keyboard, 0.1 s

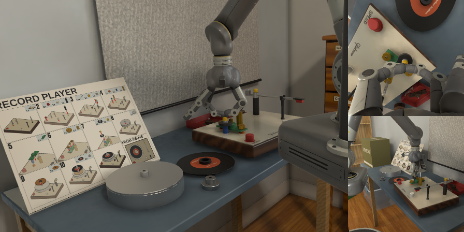R 145 285 1079, -2 100 1, -98 -2 21, 0, tips 0 -12 155, 30 122 159, 0 7 157, -30 121 160. Base. Camera 390, -2 24 97, 100 9 0

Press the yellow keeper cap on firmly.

> index 0 -1 1 ring 0 -2 2
